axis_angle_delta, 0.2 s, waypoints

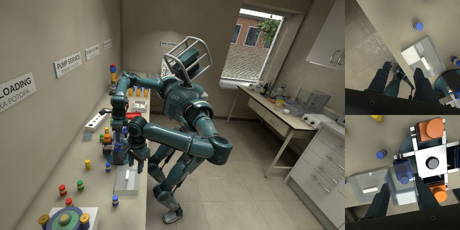R 445 106 200, 1 0 -100, -28 -96 0, 46. L 408 350 214, -1 0 -100, 49 -87 0, 44. Base. Camera 534 849 762, -41 -78 -48, -91 39 14

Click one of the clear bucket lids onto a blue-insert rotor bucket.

right position: 0.0 -0.1 -0.5; rotation: -0.03 0.71 -0.71 0.7; gripper: 3.8
left position: 0.0 0.0 0.0; rotation: -0.27 0.17 -0.95 0.1
base: 0.0 0.0 0.0
